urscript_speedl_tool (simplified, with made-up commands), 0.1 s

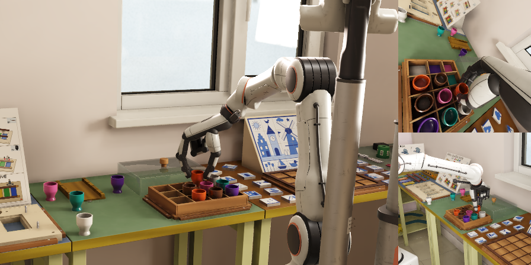R 19 524 1776, -3 100 1, -96 -3 27, 31, tips 22 39 177, 34 92 178, 8 90 177, -14 61 79, -31 59 72. Base. Camera 1382, 1 22 98, 100 -4 0

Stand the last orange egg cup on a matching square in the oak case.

speedl(in_tool([0.008, 0.002, 0.034, 0.00, 0.00, 0.00]), a=5)
rq_move(226)
set_thumb([0.000, 0.000, 0.000])
set_index([0.000, 0.000, 0.000])
set_middle([0.000, 0.000, 0.000])
set_ring([0.000, 0.000, 0.000])
set_little([0.000, 0.000, 0.000])
set_base([0.000, 0.000, 0.00])
